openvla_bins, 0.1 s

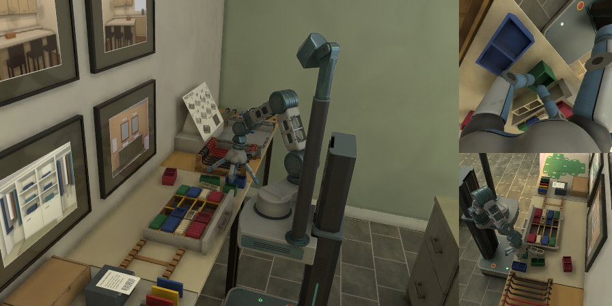R 12 128 1892, -18 95 27, -24 23 -94, 13, tips 0 -16 158, 123 0 138, 0 16 158, -124 0 138. Base. Camera 1749, 7 -91 -41

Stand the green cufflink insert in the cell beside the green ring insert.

128 128 128 128 128 128 20 128 128 128 128 128 128 128 128 128 128 128 128 128 128 128
